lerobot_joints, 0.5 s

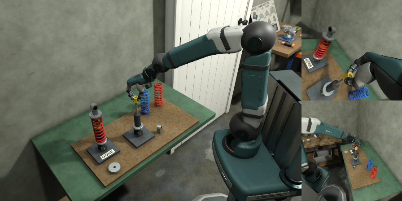R joints 36 -1 123 17 2, 455 -270 271, 6 -2 -100, 79 -61 6, 15, tips 16 31 124, 21 61 125, 4 63 125. Torso joints 609. Base. Camera 477 624 928, -8 -79 -60, -99 12 -2
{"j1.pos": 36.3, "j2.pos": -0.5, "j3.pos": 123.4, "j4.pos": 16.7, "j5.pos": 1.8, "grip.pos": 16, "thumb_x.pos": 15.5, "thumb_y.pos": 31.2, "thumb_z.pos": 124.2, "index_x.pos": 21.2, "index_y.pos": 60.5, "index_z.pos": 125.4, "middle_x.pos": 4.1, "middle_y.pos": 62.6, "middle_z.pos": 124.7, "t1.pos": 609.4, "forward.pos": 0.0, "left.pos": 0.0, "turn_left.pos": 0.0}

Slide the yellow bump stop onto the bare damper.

{"j1.pos": 36.3, "j2.pos": 6.2, "j3.pos": 128.5, "j4.pos": 4.7, "j5.pos": 1.8, "grip.pos": 0, "thumb_x.pos": 15.7, "thumb_y.pos": 37.0, "thumb_z.pos": 122.9, "index_x.pos": 20.9, "index_y.pos": 56.1, "index_z.pos": 123.8, "middle_x.pos": 3.9, "middle_y.pos": 60.2, "middle_z.pos": 124.0, "t1.pos": 609.4, "forward.pos": 0.0, "left.pos": 0.0, "turn_left.pos": 0.0}
